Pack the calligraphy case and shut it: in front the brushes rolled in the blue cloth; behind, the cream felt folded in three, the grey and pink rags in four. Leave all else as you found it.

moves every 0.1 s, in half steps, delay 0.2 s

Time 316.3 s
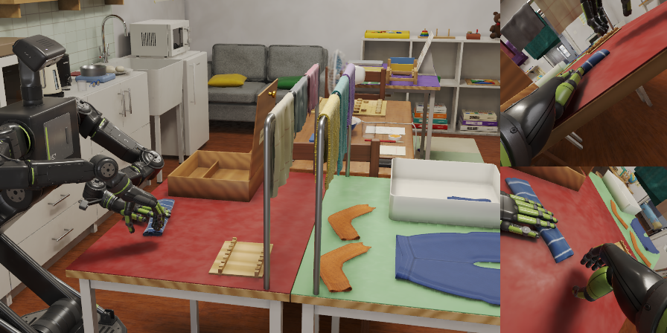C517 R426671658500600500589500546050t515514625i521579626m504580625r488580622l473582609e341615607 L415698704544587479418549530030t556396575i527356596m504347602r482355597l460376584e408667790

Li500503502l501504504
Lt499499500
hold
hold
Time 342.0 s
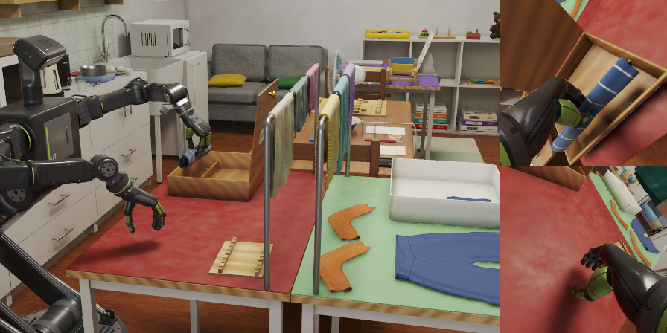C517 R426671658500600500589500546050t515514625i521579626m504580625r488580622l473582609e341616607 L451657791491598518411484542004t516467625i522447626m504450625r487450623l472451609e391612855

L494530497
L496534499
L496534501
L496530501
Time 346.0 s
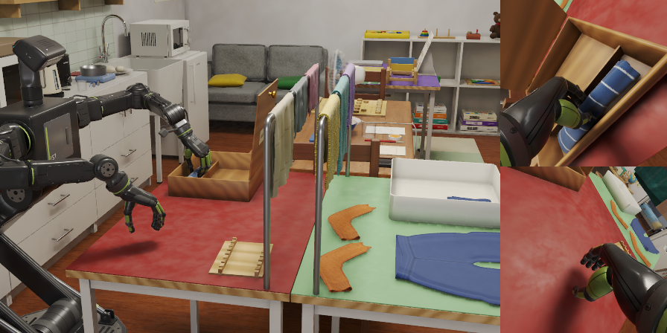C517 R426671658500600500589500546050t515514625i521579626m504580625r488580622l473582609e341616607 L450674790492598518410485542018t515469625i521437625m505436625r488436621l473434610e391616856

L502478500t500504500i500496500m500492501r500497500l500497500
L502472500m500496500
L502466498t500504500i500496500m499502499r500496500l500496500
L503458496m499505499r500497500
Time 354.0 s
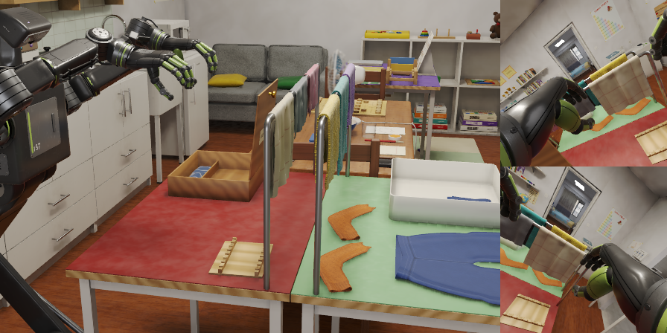C517 R459567628554584499583447481047t515516625i521578626m504578625r488578622l473580609e374558570 L469567673549585479417553518045t515483624i521423625m504423625r487423622l472420610e418561764

hold
hold
hold
hold
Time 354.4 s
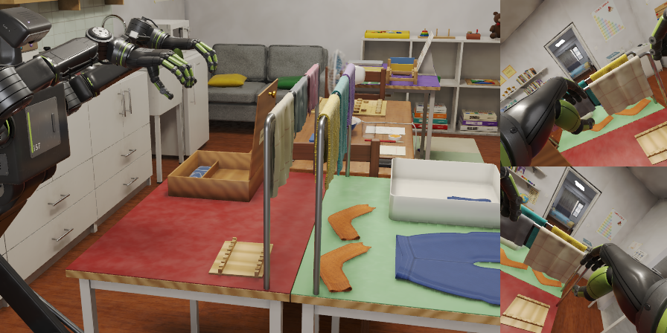C517 R458567630554584498583447482047t515516625i521578626m504578625r488578622l473580609e374558570 L468567675549584479417553518045t515483624i521423625m504423625r487423622l472420610e418560763

hold
hold
hold
R511492496 L511492498
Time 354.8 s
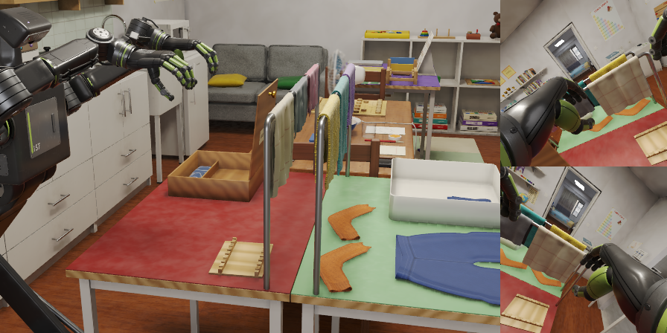C517 R459567629554584499583447481047t515516625i521578626m504578625r488578622l473580609e374559570 L469567674549584479417553518045t515483624i521423625m504423625r487423622l472420610e418561763

R526488488 L526488488
R544486481500500498500 L544486479500500498500
R554484476 L555484474
R563486476499500496500 L561484475498502498500
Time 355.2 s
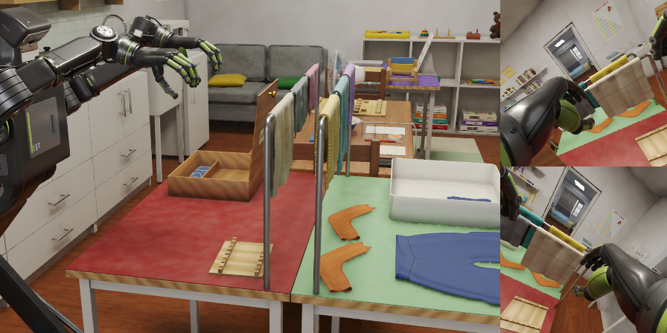C517 R464565627554584499583447481047t515516625i521578626m504578625r488578622l473580609e375559571 L474565672550584479417553518045t515483624i521423625m504423625r487423622l472420610e420561760

R567486476 L565486476499502496500e512502465
R567490476499500496500 L568488479e512502461
R566492480 L568492481499500496500e515508460
R570498481499500496500 L568498481e515512460
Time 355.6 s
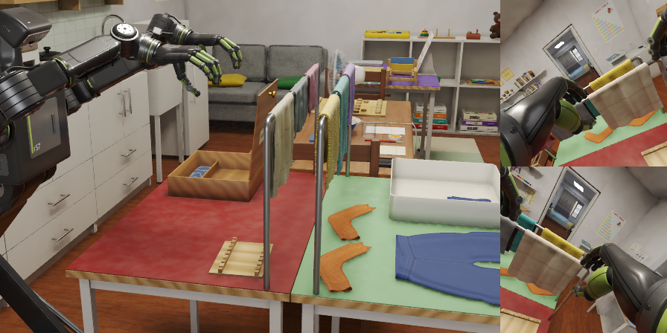C517 R479563622555583498582445482047t515516625i521578626m504578625r488578622l473580609e380561575 L489563667551583478418554518045t515483624i521423625m504423625r487423622l472420610e423561751

R570502483 L570502483499500496500e513512458
R569508485501500496500 L571508485e514514454
R567514487 L567514487e514518452
R559516487 L559516487e511520455
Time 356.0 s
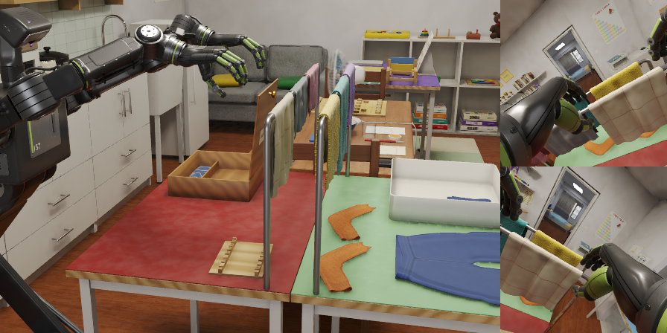C517 R497564617557582498581444482047t515516625i521578626m504578625r488578622l473580609e388563581 L507564662552583478419556518045t515483624i521423625m504423625r487423622l472420610e426563742

R548516490499500496500 L549516488e506516461
R534512493 L534512491499500496500
R521506495 L521508495
R509500497 L508504499
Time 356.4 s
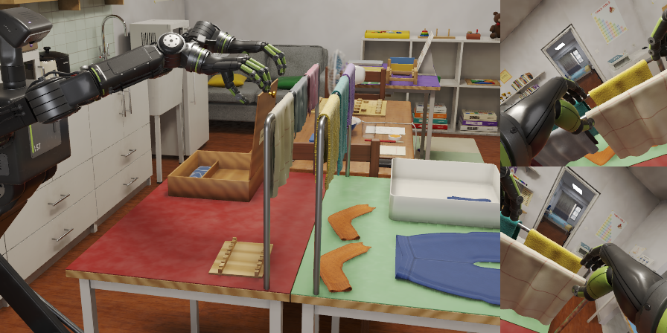C517 R508568615558582498580443482047t515516625i521578626m504578625r488578622l473580609e393566588 L518568660553582477420557518045t515483624i521423625m504423625r487423622l472420610e427566734

hold
hold
hold
R502504500 L502502500
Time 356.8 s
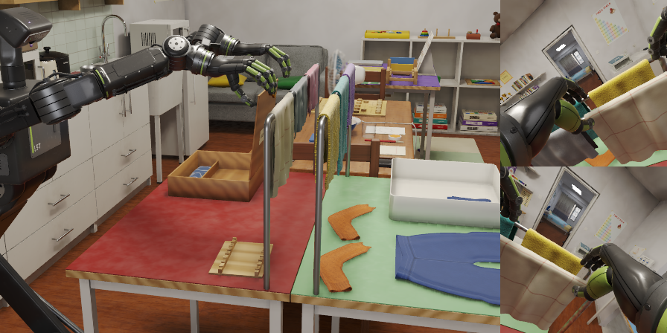C517 R508568615558581498580442482047t515516625i521578626m504578625r488578622l473580609e394566589 L518568660554581477420558518045t515483624i521423625m504423625r487423622l472420610e428567733

R506510499 L506510499
R510516500 L511516498
R512520498 L512520498
R515524496 L515524496
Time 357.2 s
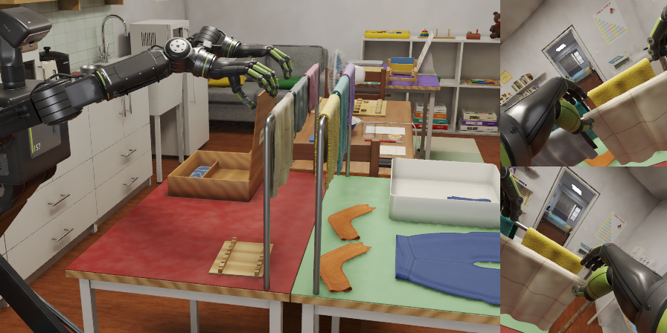C517 R510570615558581498580442482047t515516625i521578626m504578625r488578622l473580609e395568589 L520571659554581477420557518045t515483624i521423625m504423625r487423622l472420610e428568732

R515524496 L515526496
R513520496 L513522496
R511518498 L510516500500500500500
R506512499 L506512501
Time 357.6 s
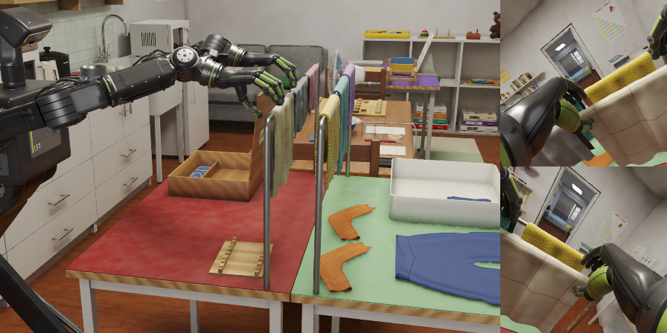C517 R514576614558581498580443482047t515516625i521578626m504578625r488578622l473580609e397570591 L524577658553581477420557518045t515483624i521423625m504423625r487423622l472420610e429571730

R502508500 L504508501
R500502500 L500504500
L498500500
hold
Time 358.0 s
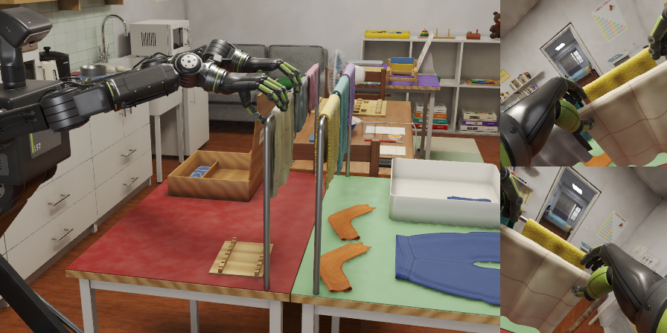C517 R516578613558581498580443482047t515516625i521578626m504578625r488578622l473580609e398572592 L526579658553582477420557518045t515483624i521423625m504423625r487423622l472420610e430573728

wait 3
R496498501 L496496501
R494498501 L494496501
hold
hold
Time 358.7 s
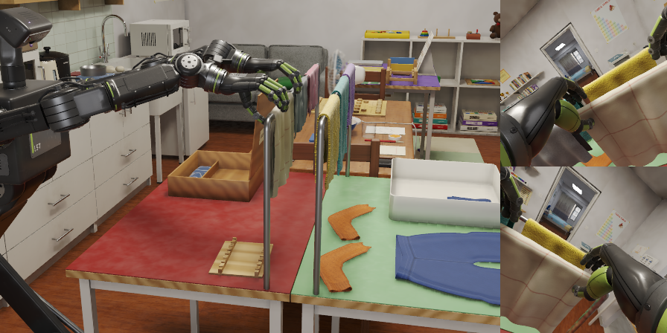C517 R515578613558581498580442482047t515516625i521578626m504578625r488578622l473580609e398572592 L526579658553582477420557518045t515483624i521423625m504423625r487423622l472420610e430573728

hold
Rt500505500i500495500m500495500r500495500l500496500 Lt500494500i500505500m500505500r500505500l500503500
hold
Rt500505500i500494500m500495500r500495500l500496500 Li500505500m500505500r500505500l500504500
Rt500504500i500494500m500495500r500495500l500496500 Lt500495500i500505500m500505500r500505500l501504500
Rt499504500i500494500m500495500r500495500l500496500 Lt500496500i500505500m500505500r500505500l501504500
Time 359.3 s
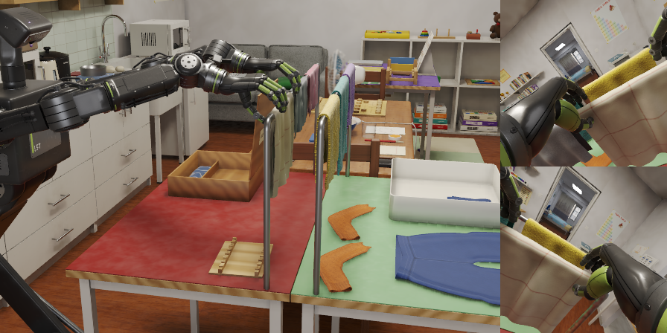C517 R515578613558581498580442482039t515520625i521573626m504573625r488574622l473577609e398572591 L526578658553582477420557518036t515478625i521428625m504427625r487427622l472423610e430573729

Rt499505500i500494500m500495500r500495500l500496500 Lt500496500i500505500m500505500r500505500l500504500
Rt500505500i500494500m500495500r500495500l500496500 Lt500495500i500505500m500505500r500505500l500504500
Rt500505500i500494500m500495500r500495500l500496500 Lt500495500i500505500m500505500r500505500l500504500
Rt500505500i500494500m500495500r500495500l499495500 Lt500495500i500505500m500505500r500505500l500505500
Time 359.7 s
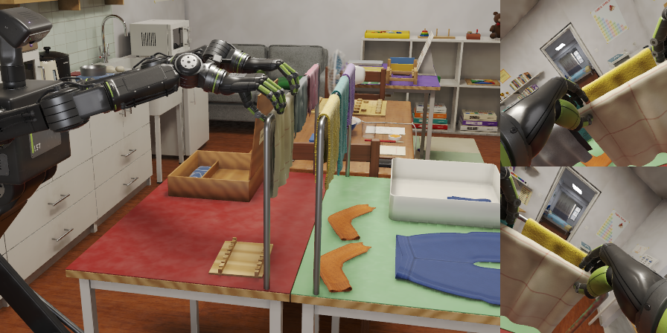C517 R515578613558581498580442482027t515524625i521566626m504567625r488568622l473572609e398572591 L525578658553582477420557518025t515474625i521433625m504433625r487433622l472428610e430573729

Rt500505500i500494500m500495500r500495500l499495500 Lt500495500i500505500m500505500r500505500l500505500
Rt500505500i500492499m500495500r500495500l500495500 Lt500494500i500505500m500505500r500505500l500506500
Rt500506500i500491499m500494500r500495500l500494500 Lt500493499i500505500m500505500r500505500l500506500
Rt500506499i500496498m500494499r500494500l500494500 Lt500497499i500506500m500505500r500505500l500506500
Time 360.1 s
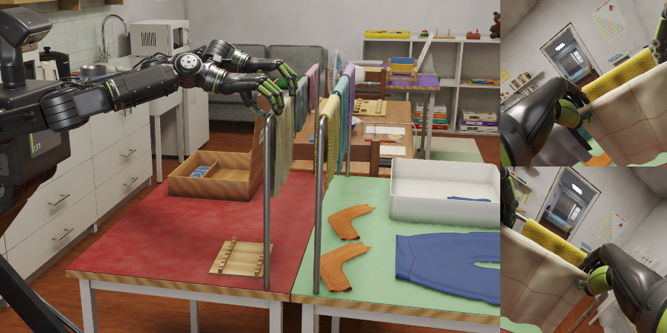C517 R515578613558581498580442482017t515530625i521562627m504562626r488562622l472566609e398572592 L525578658553582477420557518015t515470625i521440626m504439625r487439622l472434610e430573729

Rt500503499i500496498m500493499r500493499l500495500 Li500506500m500506500r500506500l500506500
Rm500492499r500497499l500494500 Li500508499m500507499r500506499l500506500
Rt500508498i499493499m500496498r500496498l500493500 Li499509499m500508499r500507499l500506500
Rt501513497i499491498m500496497r501495498 Lm500504498r501507499l500506499
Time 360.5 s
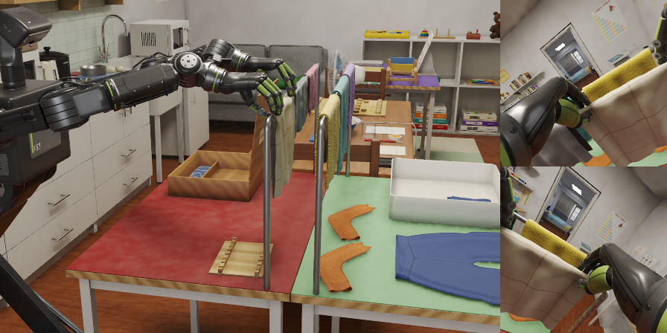C517 R515578613559581498580442483016t515529625i521561626m504560627r487560623l472558609e398572592 L525578658554581477420558518013t515471625i522444627m504443627r487444623l472443610e429572728

Rt501517495i499489497m501495496r501496498 L496504501500500502500t501491498m500505498r501508499l501507499
Lt501486497i499508497m500506497r501504498
L498508502t501487497r501504498
R498502502r500496499 Lr501504498
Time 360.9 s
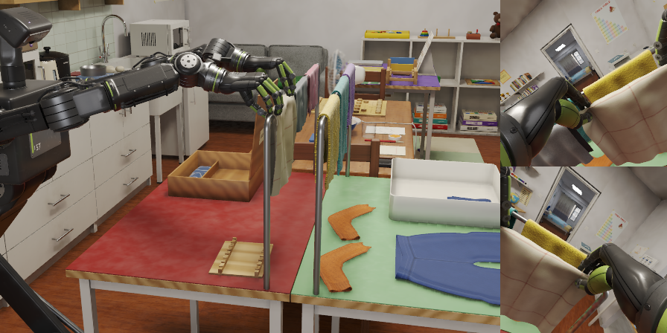C517 R515578613558581498580442483015t515530625i521561627m504560626r487561623l472553609e398572592 L525577658554581477420558518008t514470625i521448626m504445626r487447623l472450609e429572729

Rr500496499 Lr500502499
Lt502488497i500504498m501505498
Lt502486496i500505498
Rm500494498 Lt502485496
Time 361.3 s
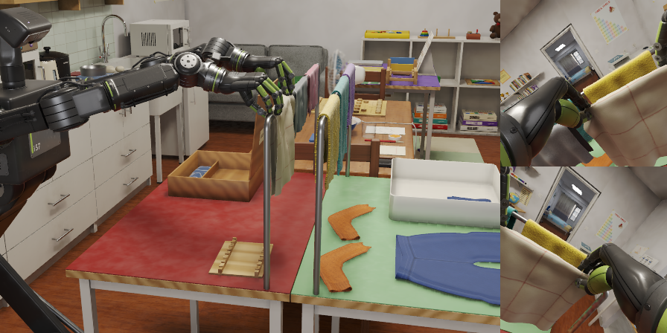C517 R515578613558581498580442483015t515531625i521561627m504561626r487561623l472553609e398572592 L525577658554581477420558518005t514468625i521451625m504446626r487448622l473452609e429572728

Lt502484496i499506498m500506498
R498498502500500500500 L500498500500500500500
hold
Lm500505498
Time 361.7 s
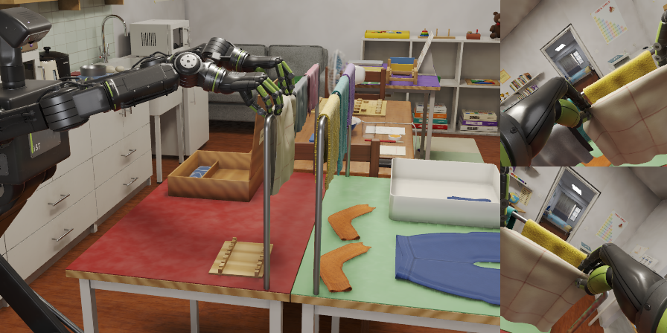C517 R515578613558581498580442483015t515531625i521561627m504560626r487561623l472553609e398572592 L525577658554581477420558518003t514467625i521451625m504446626r487449622l473452609e429572728

L500502502t502485495i500507497
hold
Rt501518495i500488496m500494497 Lt503483495i500508497m501505498r500501500
R496496501t502519495m500493497r501496498 L500504502t503483495
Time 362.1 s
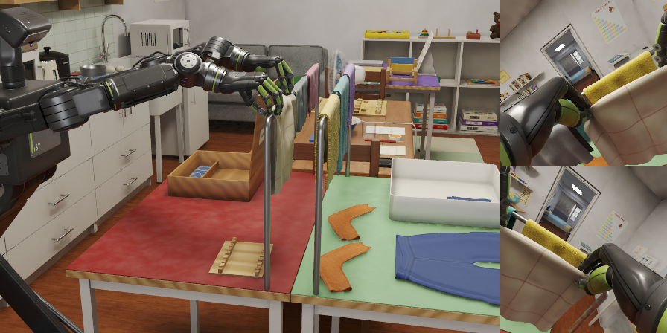C517 R515578613558581498580442483015t515530625i521561627m504560626r487561623l472553609e398572592 L525576658554581477420558518001t514466625i521451625m504448626r487450621l473452609e429572729

R494494501 L498504502
R493492503 L496502501t502482494i498509496m500506497r501501500
R493492503i498487496r500497499 L496500501
R494492501 L496498501
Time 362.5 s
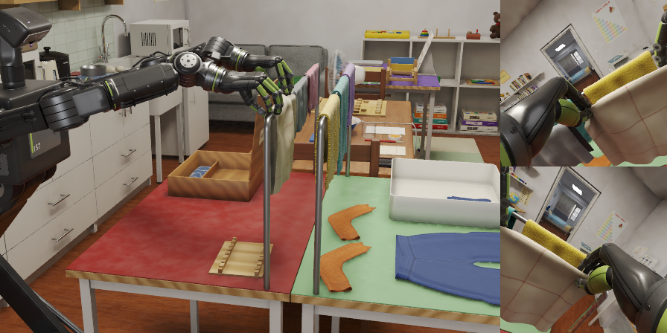C517 R515577613558581498580442483014t515531625i522560627m504560626r488560622l472553609e397571592 L525576658554581477420558518000t515465625i522451625m504448626r487451621l473452609e429572729

R496496499500502502500t501513496i499493498 L495496503t502484495i498510496
R498498500t500506498i500497499m500497499l500499500 L496496501
R494496499t500508497i500496498 L493494503
R492494499t501509497i500495498m500496499 L493492503
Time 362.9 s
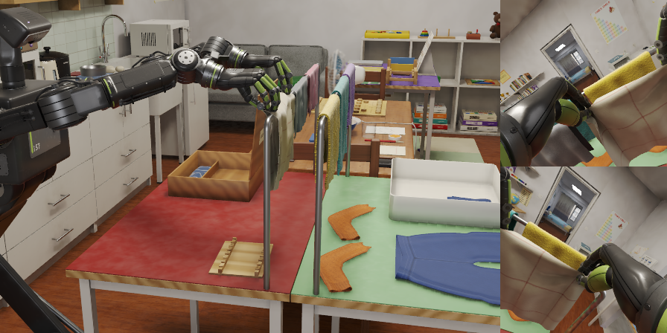C517 R514575614558581497580443482002t516538624i521553625m504557625r488557621l472553609e397570592 L524576658554581477420558518000t514463624i521449626m504448626r488451621l473452609e429572729

R492492501t501510497 L493490503
Rt501510496i500494498
Rt501511496m500496498 L494496501
Ri499493497
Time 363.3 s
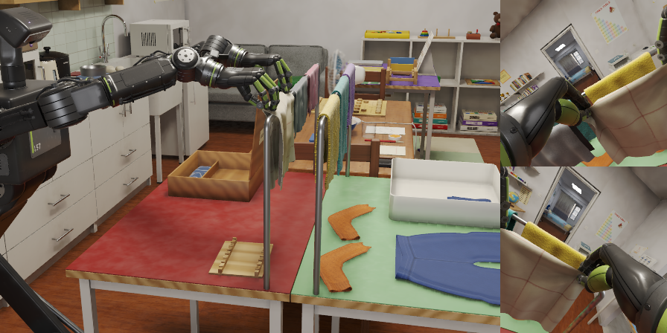C517 R513575614558582497580443482000t516540623i521554625m504556625r487557621l472552609e397570591 L524575659554581477420558518000t514463624i521449626m504449626r488452621l473452609e429571730

hold
hold
hold
hold
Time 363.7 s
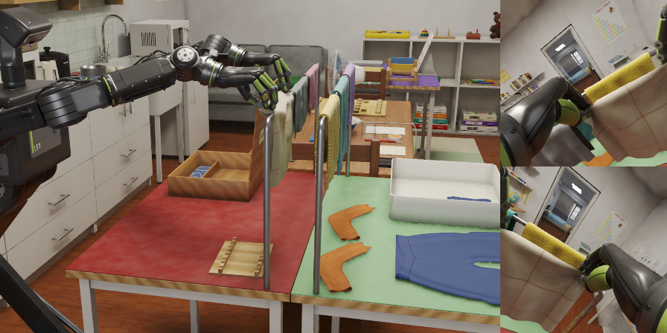C517 R513575614558582497580443482000t515541623i521554625m504554624r487557621l472552609e397570591 L523575659554581477420558518000t514463624i521449626m504449626r488452621l473452609e429571730

hold
hold
hold
hold
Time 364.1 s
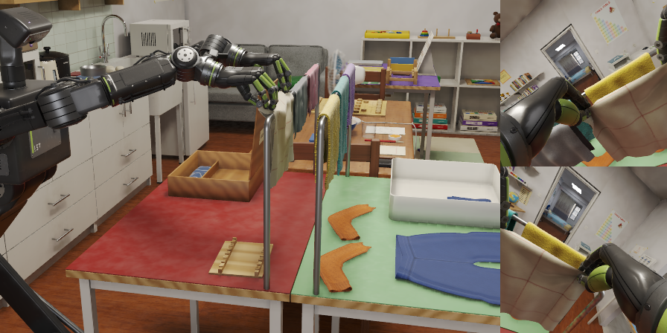C517 R513575614558582497580443482000t515541623i521554625m504554624r487557621l472552609e397570591 L523575659554581477420558518000t514463624i521449626m504449626r488452621l473452609e429571730

hold
hold
hold
hold
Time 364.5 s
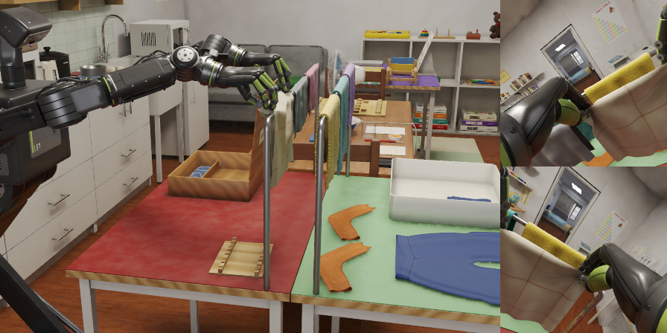C517 R513575614558582497580443482000t515541623i521554625m504554624r487557621l472552609e397570591 L523575659554581477420558518000t514463624i521449626m504449626r488452621l473452609e429571730

hold
hold
hold
R491500503 L491498503500498500500
R487502504 L487500504
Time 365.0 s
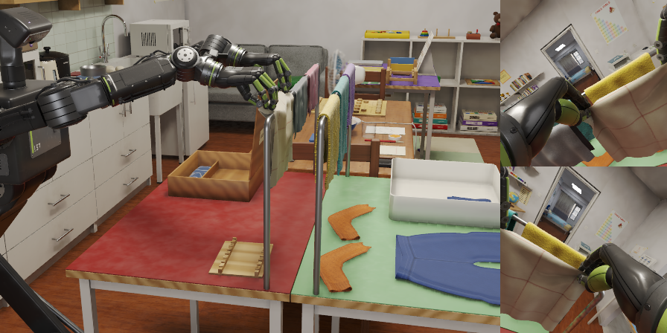C517 R513575614558582497580443482000t515541623i521554625m504554624r487557621l472552609e397570591 L523575659553581477420558518000t514463624i521449626m504449626r488452621l473452609e429571730

R481502503500500498500 L483502505
R477504504 L479504505500500498500
R475506504500498498500 L477506506
R477508506500498498500 L477508504500500498500
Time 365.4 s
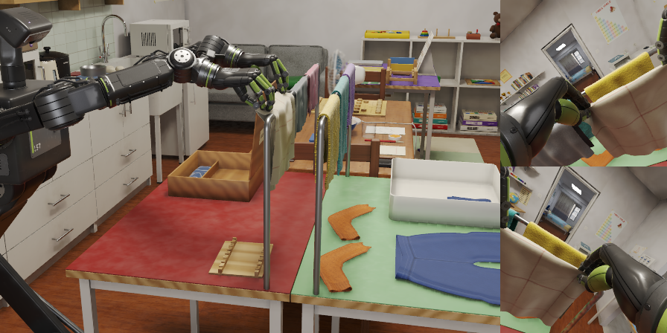C517 R510576614558581497579442482000t515541623i521554625m504554624r487557621l472552609e395570587 L520576659554581478421558518000t514463624i521449626m504449626r488452621l473452609e429571734

R479512505500500498500 L479510507
R481514505500500498500 L479512505498500498500
R481516505500500498500 L481516505498500498500
R481516505499500496500 L483516503498500498500
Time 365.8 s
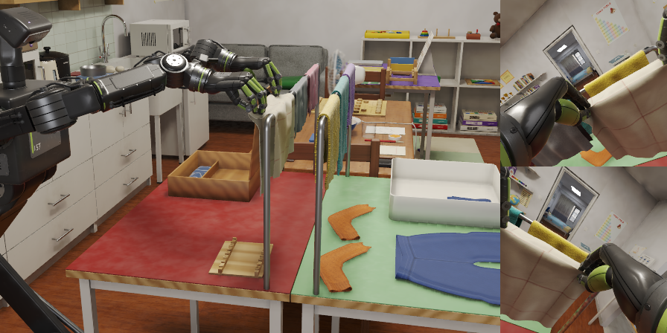C517 R506578615560580498579441482000t515541623i521554625m504554624r487557621l472552609e392571583 L516578660555580477421559517000t514463624i521449626m504449626r488452621l473452609e429573739

R485516504 L485516504500500498500
R488514502 L488514502500500498500
R491510503 L491510503500500498500e499502506
R493508503 L495508503
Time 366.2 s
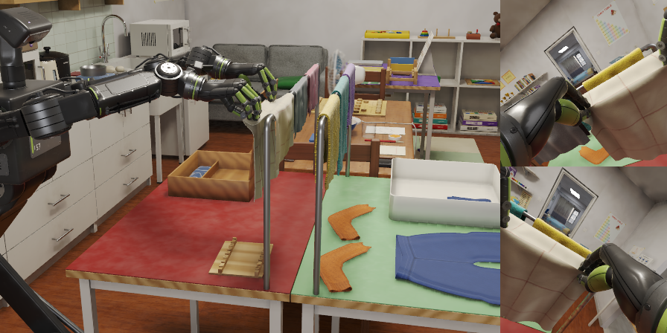C517 R503582616562579497577439483000t515541623i521554625m504554624r487557621l472552609e391573579 L513582661557579477422561517000t514463624i521449626m504449626r488452621l473452609e430575742

hold
R496498499500500498500
hold
hold
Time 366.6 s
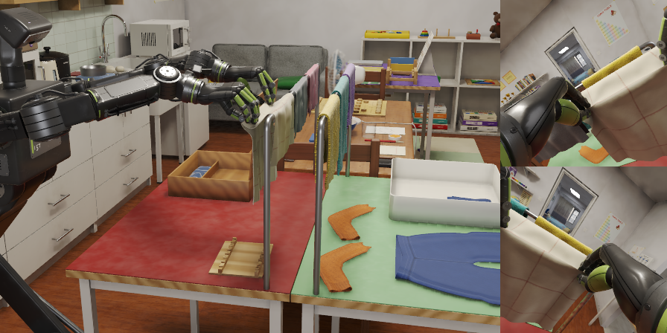C517 R503583616562578498577439483000t515541623i521554625m504554624r487557621l472552609e390574579 L513584661557579477423561517000t514463624i521449626m504449626r488452621l473452609e430575743

R498498502
hold
hold
hold
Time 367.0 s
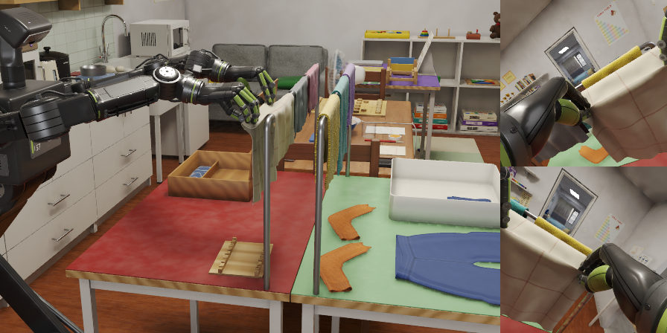C517 R503583616562578498577439483000t515541623i521554625m504554624r487557621l472552609e390574579 L513584661557579477423561517000t514463624i521449626m504449626r488452621l473452609e430575743

hold
L496498501
hold
hold
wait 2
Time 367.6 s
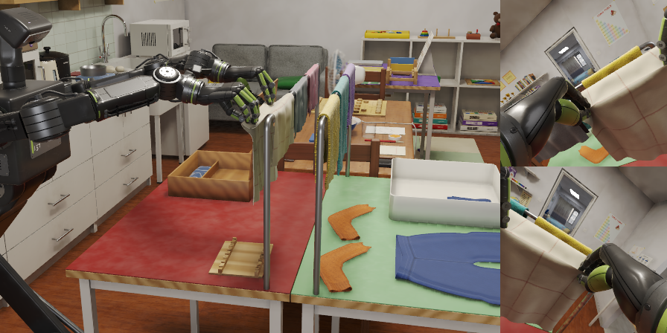C517 R503583616562578498577439483000t515541623i521554625m504554624r487557621l472552609e390574579 L513584661557579477423561517000t514463624i521449626m504449626r488452621l473452609e430575743

hold
R500504500 L502504500498500498500
R504510499 L504510499
R508514499498500500500 L506512499
R508512499 L506512499
R506512499 L506512499
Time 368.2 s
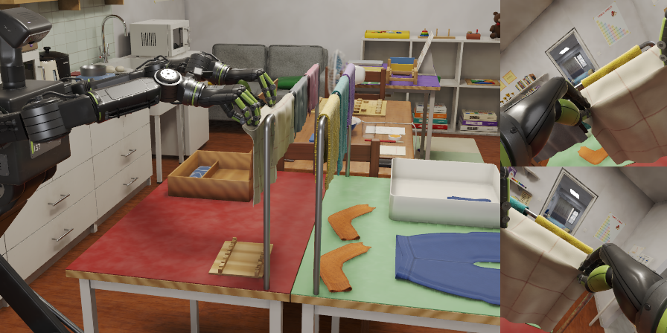C517 R504586616562578497577438483000t515541623i521554625m504554624r487557621l472552609e391575579 L514586661558578476423562517000t514463624i521449626m504449626r488452621l473452609e430577742

R504510499i500493498 L504512499500502498500t502485495l500499501
R502506500t501502499i500500499m500505501r500505501l499506501 L502506500t502493497i500502499m500498499r499493501l498493502
Rt500487501i500513501m500516502r500514501l497517501 Lt501509499i501486501m500484500r499482502l497483502
Rt500477501i500520500m500521501r500519500l499523500 L498496502t501519500i500475500m500479500r500478501l499476500
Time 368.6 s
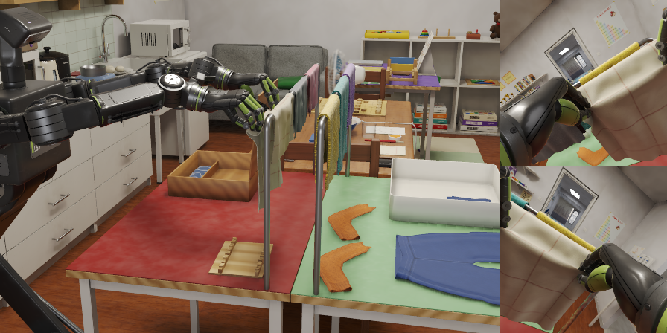C517 R506588615562578497577438483000t515541623i521555625m504556624r487560622l472555610e392577580 L516588660558578476424562518000t514463624i521448626m504447625r488448622l472447610e430578742

Rt499477502i500520501m500518501r500514500 Lt500522501m501484500r500478500l501477499
Ri500512500m500510500r500508500l501510499 Lt500514501i500485499m500487500r500487499
Rl502506499 Lm500492500r500493499l502493499
Rm500506500 Lt500501500m500492500
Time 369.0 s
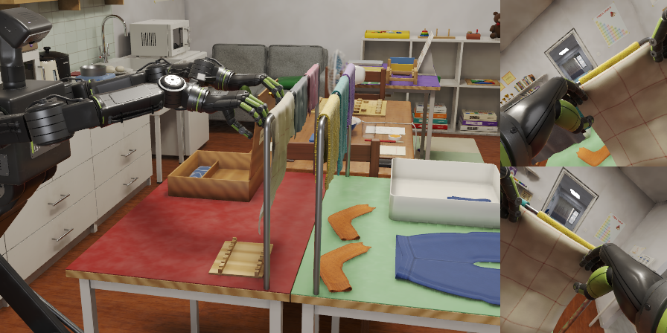C517 R506588616562578497577438483043t515517625i521576626m504574625r487577622l471577610e392577580 L515588660558578476424562517043t515483625i521424626m504428625r487424622l472422610e430578742

Lm500493500
Rm500506501l500501500 Lm500493501
Rm501507501 Lm500493501
Lm500493501
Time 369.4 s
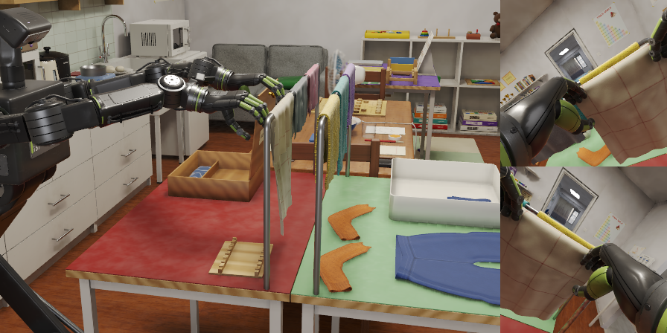C517 R505588616562578497577438483045t515516625i521577626m504575625r487578622l473580609e392577580 L515588660558578476424562517045t515484624i521422626m504425625r488422622l473420609e430578742

Rm501507501 Lm500492501
Rm500507501
R500494500m500508501 Lm500492501
R498488502 L498492502
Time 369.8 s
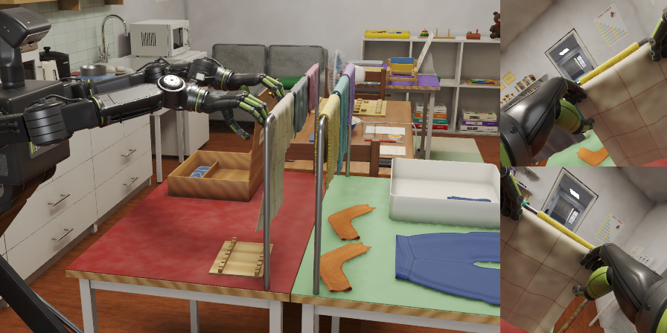C517 R505588615562578497577438483045t515516625i521577626m504575625r487578622l473580609e392577580 L515588660558578476424562517045t515484624i521422626m504424625r488422622l473420609e430578742

R494482501500500502500 L493484503500500502500m500492501
R489472502m500508501 L491474505
R488464502500500502500 L488468502502500502500
R489460502500500502500m499505500 L489462502502500502500m499500500
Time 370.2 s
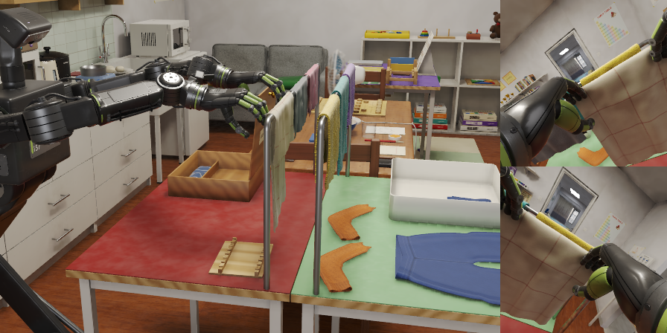C517 R504586616562579497577439483047t515516625i521577626m504579626r487578622l473580609e391575580 L515585661558578476423562517049t515484624i521422626m504418626r488422622l473420609e430577742

R494456501502500502500m500497500 L492456501499500504500m500505500
R500452500m500494499 L498452500m500506500e494472485
R506452499500500502500 L504454499502500502500
R510464500500500502500 L509464497
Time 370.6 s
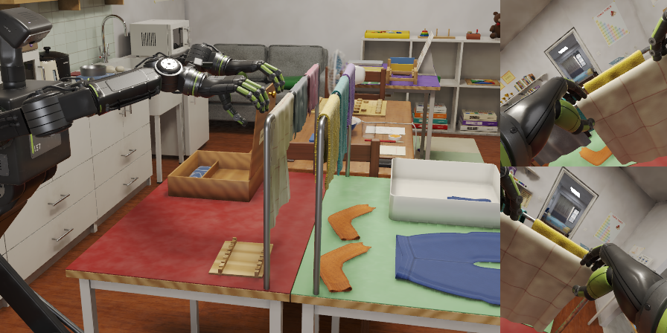C517 R504577616560580497578440482048t515516625i521577626m504580626r487578622l473580609e391570581 L514577661556579476422560517047t515484624i521422626m504421626r488422622l473420609e429572741

R512478498502500502500 L512478498500500502500
R519490495502500502500 L519490497500500502500
R523496496500500502500 L523496496502500502500
R519500495 L519500495
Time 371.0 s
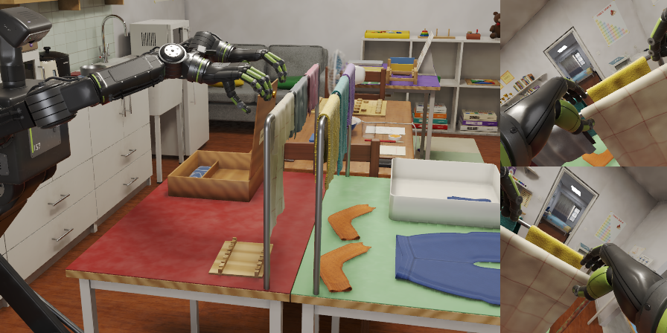C517 R507572615559581498579442482047t515516625i521577626m504578625r487578622l473580609e393568586 L517572660555580477421559518046t515484624i521422626m504422626r488422622l473420609e429569736

R513500496 L512500498500500500500
R504500499500500500500 L504500499
hold
hold
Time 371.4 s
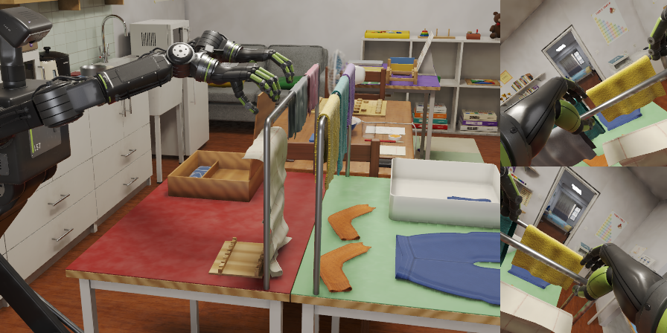C517 R511572614558582498580443482047t515516625i521577626m504578625r487578622l473580609e395568589 L521572659554581477420558518046t515484624i521422626m504422626r488422622l473420609e429569732

hold
hold
R481502505500500502500 L481504507500500502500
R460508510501500504500 L462508512501500506500
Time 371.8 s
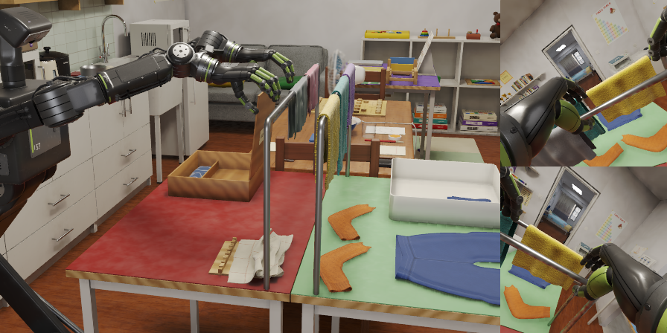C517 R511572614558582498580443482047t515516625i521577626m504578625r487578622l473580609e395568589 L520572659554581477420558518046t515484624i521422626m504422626r488422622l473420609e429570732

R441516513503502509500 L443516515501500508500
R435524516502502511500 L435524516502500511500e495498544
R437536514502500512500 L439538514504500513500
R447546514504500513500 L447546512504500515500
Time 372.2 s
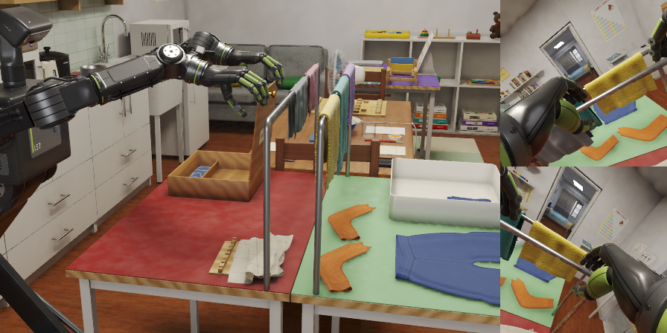C517 R500576617554584498583447481046t515516625i521577626m504578625r487578622l473580609e390568582 L510576662549584478417553518046t515484624i521422626m504423626r488422622l473420609e428570741

R456562511504500515500 L458562509504500515500
R462574508504500515500 L464572508504500515500
R468582507504500515500 L470580507504500515500e503526521
R472586508504498515500 L472586508502500512500e503526519
